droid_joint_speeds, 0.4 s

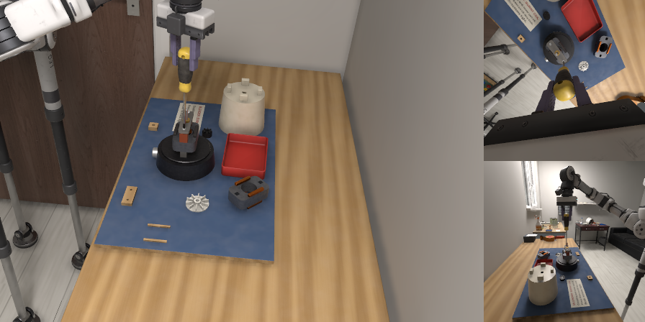R joints 60 111 -66 104 -63 106 148, 668 -19 317, 0 0 -100, 100 -9 0, 32. Torso joints 602. Base. Camera 1122 -900 827, -26 75 -61, 92 38 8

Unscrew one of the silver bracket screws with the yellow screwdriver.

[-0.04, -0.05, 0.03, -0.01, -0.02, 0.05, -1.99, 1.00, 0.000, 0.000, 0.000, 0.000]
